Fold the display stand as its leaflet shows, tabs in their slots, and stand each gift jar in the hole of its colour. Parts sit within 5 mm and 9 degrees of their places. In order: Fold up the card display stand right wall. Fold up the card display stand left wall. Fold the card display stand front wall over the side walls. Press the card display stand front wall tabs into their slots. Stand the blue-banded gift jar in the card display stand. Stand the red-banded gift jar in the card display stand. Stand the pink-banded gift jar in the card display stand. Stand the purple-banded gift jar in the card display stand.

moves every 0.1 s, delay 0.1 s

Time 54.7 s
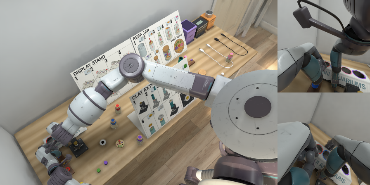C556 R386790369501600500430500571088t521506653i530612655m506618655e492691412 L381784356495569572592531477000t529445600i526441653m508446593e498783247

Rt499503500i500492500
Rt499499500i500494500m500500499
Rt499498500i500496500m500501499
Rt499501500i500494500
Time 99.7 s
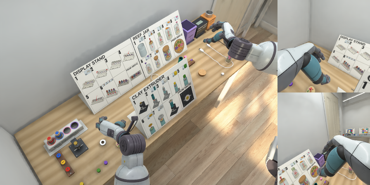C556 R594703484449567554551473582067t522514653i530602655m506602655e716699401 L465747374505574567600502490068t521487654i530398655m505398654e496766235

Le518517512
Le526523518
L500500501e530523520
Le531522522
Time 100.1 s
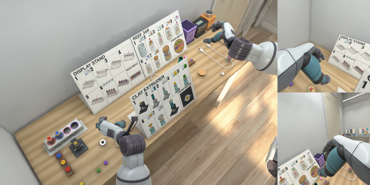C556 R594703484449567554551473582067t522514653i530602655m506602655e716699401 L465747374506574567599501490068t521487654i530398655m505398654e505774241

Le532520523
Le533519523
Le533516524
Le534514525
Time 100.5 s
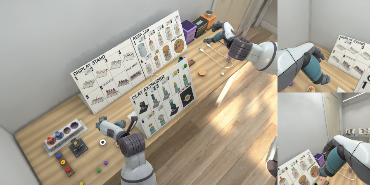C556 R594703484449567554551473582067t522514653i530602655m506602655e716699401 L465746374506574567599501490068t521487654i530398655m505398654e519782251

Le533512526
Le523508518
hold
hold
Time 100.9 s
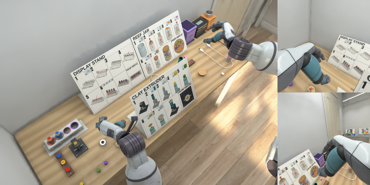C556 R594703484449567554551473582067t522514653i530602655m506602655e716699401 L465747374506574567599501490068t521487654i530398655m505398654e528786258

hold
hold
R503503501 L502501499
R517513507498498500500 L510507495e494503482
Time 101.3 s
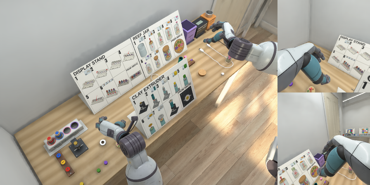C556 R594703484449567554551473582067t522514653i530602655m506602655e717700401 L465747374505574567600502490068t521487654i530398655m505398654e528786258

R533525514496497501500 L519513490e487504465
R542531516496496501500 L525516486501499500500e484503458
R543531516496496501500 L526515486e483501458
R542532517496496501500 L525517486501500499500e487501463
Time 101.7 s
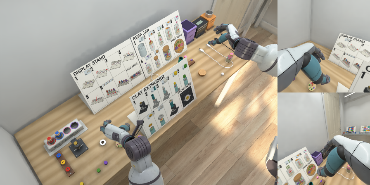C556 R607713489447570548547477585067t522514653i530602655m506602655e727709390 L473752370504573568600502492068t521487654i530398655m505398654e522787242

R541532517496497501500 L524518487e500506472
R541532517496497501500 L525518488500501498500e512511479
R542531517496496501500 L525516488e517512483
R543532517496496501500 L525516487500500499500e519512482
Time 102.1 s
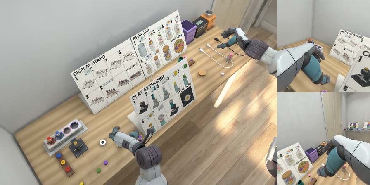C556 R622725495444572542544483588067t522514653i530602655m506602655e733714382 L482758365505573568600501492068t521487654i530398655m505398654e524789234

R542532517496496501500 L525517487e519512482
R541531517496497501500 L525517487501500499500e519512481
R541532517496497500500 L523516488e518511482
R542532516496497500500 L514510492
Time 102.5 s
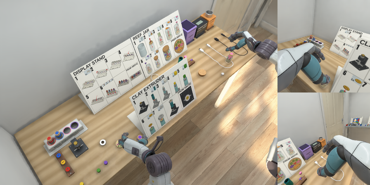C556 R642740503441573533538490592067t522514653i530602655m506602655e739716372 L494766358506572569600500492068t521487654i530398655m505398654e534796224

R542531517496496501500e506492494
R541531517496496501500e504492497
R541531517496497500500e502492500 L500501501
R541532516496497500500e500491504
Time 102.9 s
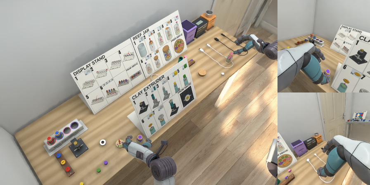C556 R657752509438574526533495594067t522514653i530602655m506602655e741713371 L497767357506572569600500492068t521487654i530398655m505398654e535796223

R538529516496497501500e497495507
R525518510
hold
hold
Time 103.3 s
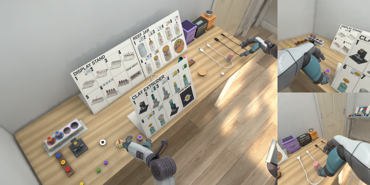C556 R672763515437575519529500596067t522514653i530602655m506602655e740711373 L497768357506572569600500492068t521487654i530398655m505398654e535796224

R499499499500500499500
hold
hold
hold
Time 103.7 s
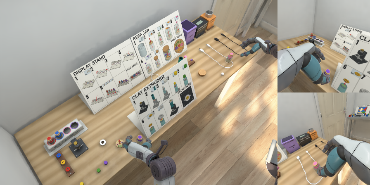C556 R672763515437575519529500596067t522514653i530602655m506602655e741711373 L497768357506572569600500492068t521487654i530398655m505398654e535796224

hold
R499500500 L499501500
hold
R499500500 L499501499
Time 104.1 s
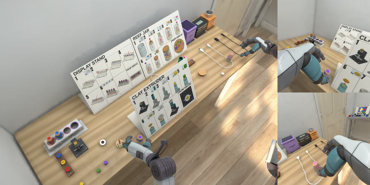C556 R672764515437576519529500596067t522514653i530602655m506602655e740711373 L497768357506572569600500492068t521487654i530398655m505398654e535796224

hold
L500500500
hold
R495504502t500503500i500496500m500496500 L500504502t500495500i500503500m501504500
R485510506t500507500i500493500m500493500 L500512505t500491500i500507500m501507500
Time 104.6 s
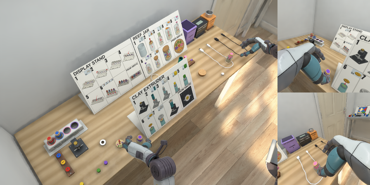C556 R671764515437576519529500596066t522515653i530601655m506601655e740711373 L497768357506572569600500492066t521486654i530399655m506399654e535796223

R478516509t500510500i500490500m500490500 L501520509t500489500i500510500m500510500
R476522510t500511500i500490500m500490500 L501523511t500489500i500511500m500510500e508503499
R481524507t500510500i500490500m500489500 L500521511t500490500i500511500m500510500e506502499
R487522504t500510500i500490500m500489500 L500517509t500490500i500510500m500510500e505502500
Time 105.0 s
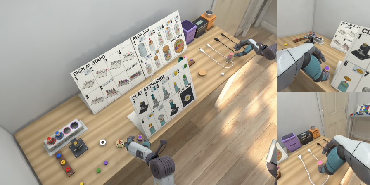C556 R662772519437575519529500596041t522527654i530588655m506588655e735709380 L497777361506572569600500492040t521472654i530412655m506412655e538798223

R492518502t500510500i500489500m500489500 L501512506t500490500i500510500m500511500e505502501
R494515502t500511500i500489500m500494500 L501508504t500489500i500506500m500511500e504502500
R495511501t500504500i500494500m500494500 L500505502t500495500i500506500m500505500e502501500
R496509501t500502499i500498499m500499499 L500504501t500496498i500503499m500501499e501500500
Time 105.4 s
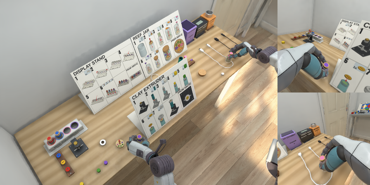C556 R659778520437575519529500596023t522535654i530578655m506578655e733710383 L497780363506572569600500492023t521465655i530421655m506422655e539798223

R497507501t500509497i499495498m500497499 Lt501490496i499506498m500502498e501500500
Rt501517495i499492497m500496498 Lt501483495i499509497m500504498
Rt501519495i500491497m500495498 Lt501482495i499510497m500505498
Rm500494498 Li500510497
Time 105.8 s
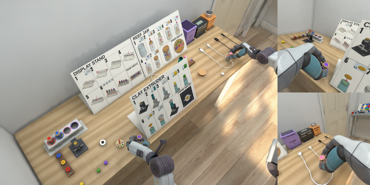C556 R659779520437575519529500596022t522535653i530577654m506579654e732710384 L497781363506572569600500492022t522464653i530422655m506421654e540798223

Rt500517495
Lm500506498
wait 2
R500486501 L500488501
R500469501e505499494 L500475501e491496513
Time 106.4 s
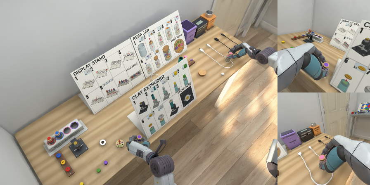C556 R659778520437576519529500596022t522535653i530577654m505578654e733710383 L497780363506572569600500492022t521464653i530422655m505421654e539798224

R499458501e506499493 L500465501e487493516
R499458499e505498494 L499466499e479489512
R496458497e505496495 L496470497500499500500e477488508
R491460495e504496496 L491476493e481491505
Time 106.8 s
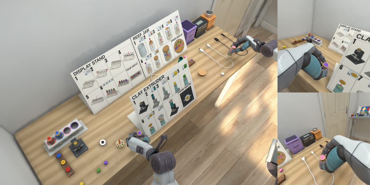C556 R658760520437576519529500596022t521536653i530578654m505579655e735709381 L496766363505572569600500492022t521464653i530422655m505421654e532794229

R482462491500498500500e503496498 L483484489500498500500e487494499
R475463487500497500500e501497499 L476490484500496500500e490495493
R468463482500497500500e500497500 L471494481500495500500e491496488
R464464480500496500500e499496502 L469497479500495500500e492496486
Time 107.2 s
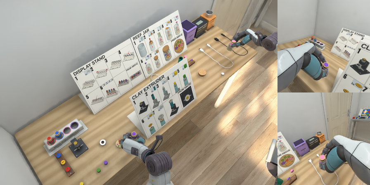C556 R650747515437576518527500596022t521536653i530578654m505579655e736708380 L489761358502572569600500496022t521464653i530422655m505421654e528792228

R462464479500496500500e498495504 L469498478500495500500e492496485
R462465479499496500500e496495506 L469499478500495500500e492496485
R461465479499496500500e494495508 L469499479500495500500e492496486
R462465479500496501500e493495510 L468498479500495500500e492495486
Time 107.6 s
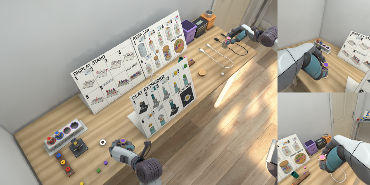C556 R632730505436576514521500598022t521536653i530578654m505579655e734705382 L474760348497572569600500504022t521464653i530422655m505421654e524790220

R462465479500496501500e492494511 L468498479500495500500e493495487
R462465479500496500500e490493513 L469498479500495500500e493495487
R461464479500496500500e488492515 L469499478500495501500e493495487
R461465479499496500500e487491516 L468498478500494501500e493495488
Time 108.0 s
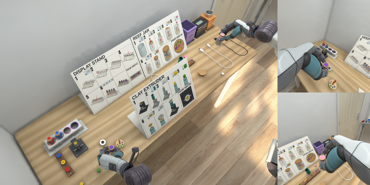C556 R616715496435576511516499599022t521536653i530578654m505579655e731703388 L460759339492572569599500511022t521464653i530422655m505421654e520788214

R461468479499496500500e486489517 L468499479500495500500
R461470478500496500500e485489517 L468498479500495500500
R460475477500496500500e484491517 L469498479500495500500
R459477477500496500500 L469497479500495501500
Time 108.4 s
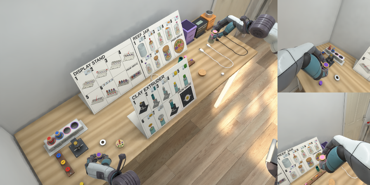C556 R599702486435576507511500599022t521536653i530578654m505579655e724698395 L446759330487572568598500519022t521464653i530422655m505421654e517786210

R459482476500497500500 L469498479500495500500
R458485475501497501500 L469498479500495500500
R457488475 L468498478500494500500e493492490
R456491474502499501500 L469499478500494501500
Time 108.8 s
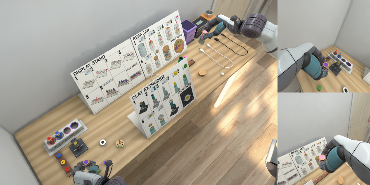C556 R581696475434575505507499600022t521536653i530578654m505579655e717693402 L433758321482572567597500526022t521464653i530422655m505421654e514783206

R455494473502500502500 L469498479500495501500
R455499472502500502500 L469500479500495500500
R455502472502500502500 L468497479500495500500
R454505471502500501500 L471498480500495500500e491492493
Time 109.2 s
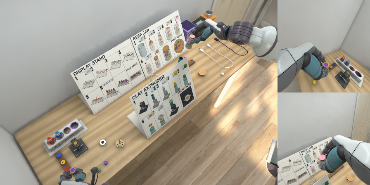C556 R562694464432573508507496600022t521536653i530578654m505579655e707687409 L419757312477572566595500533022t521464653i530422655m505421654e512781203

R453507471502500501500 L482499487e493494494
R453507471502500501500 L494499495e498498498
R453508471503500501500 L500500500
R453508471503500502500e458483518
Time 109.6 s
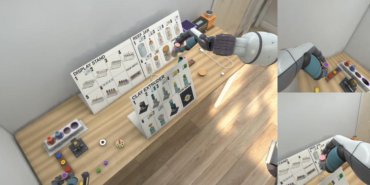C556 R544697453432572510508493599022t521536653i530578654m505579655e696683415 L414757308476572565594500535022t521464653i530422655m505421654e510779202

R453509470502500502500e455483517
R453507470502500502500e452484516
R453509470502501501500e448487514
R453506471503501501500e446486511
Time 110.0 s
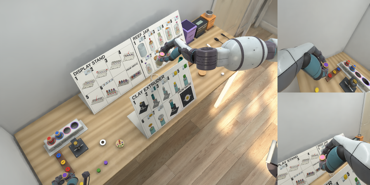C556 R522701439430570513508490599022t521536653i530578654m505579655e671675424 L414757308475572565594500535022t521464653i530422655m505421654e510780202

R453508471502500501500e444487508
R453509471502500501500e443489506
R453508470502500502500t502515496i499490497m501493497e443493504
R453508470503500502500e442495501
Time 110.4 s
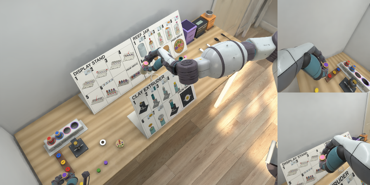C556 R502705426428568516509487599022t522536653i530577654m506579655e647670427 L414757308475572565594500535022t521464653i530422655m505421654e510780202

R453508471503500501500e441496498
R453506471503500501500e442494495
R453510470502500501500e441498492
R453508470502500502500e442499489
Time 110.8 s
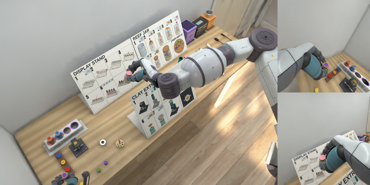C556 R484708416428567518509484598022t522536653i530578654m506578654e628669426 L414757308475572565594500535022t521464653i530422655m505421654e510779202

R453507471502500502500e443500486
R454507471503501502500e444503484
R454510471e444505481 Lt501484496
R454510472503500502500e447506479
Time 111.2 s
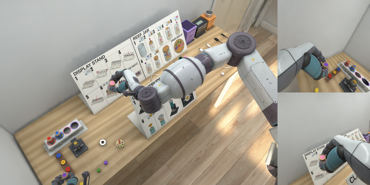C556 R462712402426565521510481598022t522536653i530578654m506578654e598670418 L414757308475572565594500535022t521464653i530422655m505421654e510780202

R455511474503500502500e450506477
R457515475502500502500e453509476
R458518477503500502500e455512475
R459521479503500502500e459515475
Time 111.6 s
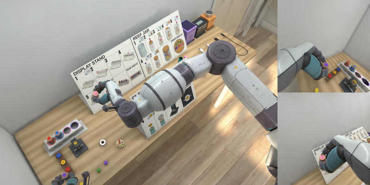C556 R443718391425562523511477597022t522536653i530578654m506578654e577673408 L414757308475572565594500535022t521464653i530422655m505421654e510779202

R460524481503499502500e462517475
R461524483503499502500e468525477
R463530485503498501500e471537478
R464532488503498502500e472534476
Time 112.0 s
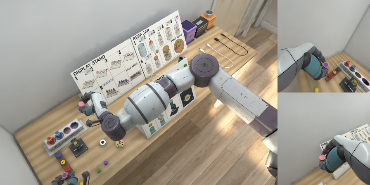C556 R425729383424560524510474596022t522536653i530578654m506578654e562684397 L414757308475572565594500535022t521464653i530422655m505421654e510779202

R465534490503499502500e473528474
R466535490504499502500e476534473
R466537490504498502500e480549472
R466537491503498503500e481550469 Lm501507497
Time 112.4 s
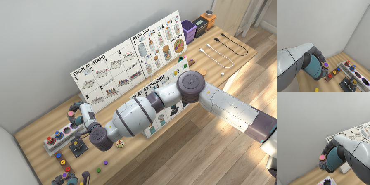C556 R410744379422557525509470595022t522536653i530578654m506578654e551699385 L414757308475572565594500535022t521464653i530422655m505421654e510779202

R467538492503498502500e480541465
R469534491503499502500e482538463
R481521494502499502500e490527476
hold
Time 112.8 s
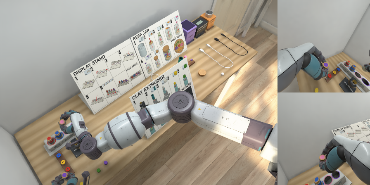C556 R398758375421556526508467594022t522536653i530578654m506578654e544715371 L414758308475572565594500535021t520464653i530422655m506421654e510780202

hold
R502499502
hold
hold
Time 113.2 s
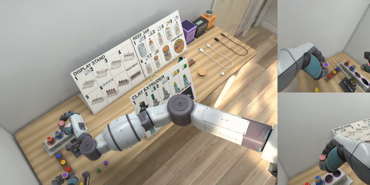C556 R398757375420555526508467594022t522536653i530578654m506578654e545715372 L414757309475572565594500535021t520464653i530422655m506421654e510779202

R499500500 L499500499
L499500499
hold
hold
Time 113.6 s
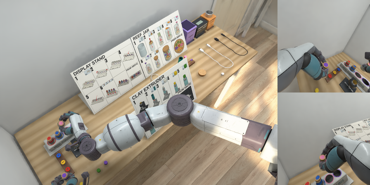C556 R398757375420555526508467594022t522536653i530578654m506578654e545715371 L414757308475572565594500535021t520464653i530422655m506421654e510779202

R500500500
hold
R500506499502501500500
R502516498503501500500t500515496
R502524497503501499500
